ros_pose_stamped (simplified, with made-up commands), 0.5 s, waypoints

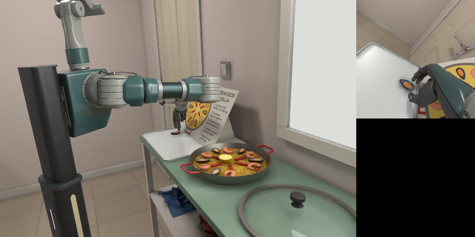R 585 2 47, -1 0 -100, 66 75 0, 31, tips 15 24 124, 24 69 125, 6 70 126, -10 40 66, -22 39 59. Base. Camera -451 -848 475, 75 61 -27, 61 -79 -7
pose: {position: {x: 0.5852, y: 0.0025, z: 0.0471}, orientation: {x: -0.352, y: -0.936, z: -0.001, w: 0.004}}
gripper: {position: 0.0306}
thumb: {thumb_x: 0.0149, thumb_y: 0.0240, thumb_z: 0.1242}
index: {index_x: 0.0235, index_y: 0.0693, index_z: 0.1252}
middle: {middle_x: 0.0061, middle_y: 0.0699, middle_z: 0.1255}
ring: {ring_x: -0.0099, ring_y: 0.0402, ring_z: 0.0660}
little: {little_x: -0.0217, little_y: 0.0386, little_z: 0.0593}
base: {forward: 0.0000, left: 0.0000, turn_left: 0.000}

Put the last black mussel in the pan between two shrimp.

pose: {position: {x: 0.5853, y: 0.0147, z: 0.0201}, orientation: {x: -0.344, y: -0.939, z: -0.001, w: 0.004}}
gripper: {position: 0.0340}
thumb: {thumb_x: 0.0149, thumb_y: 0.0220, thumb_z: 0.1242}
index: {index_x: 0.0235, index_y: 0.0713, index_z: 0.1252}
middle: {middle_x: 0.0061, middle_y: 0.0709, middle_z: 0.1255}
ring: {ring_x: -0.0099, ring_y: 0.0403, ring_z: 0.0660}
little: {little_x: -0.0213, little_y: 0.0390, little_z: 0.0585}
base: {forward: 0.0000, left: 0.0001, turn_left: 0.000}
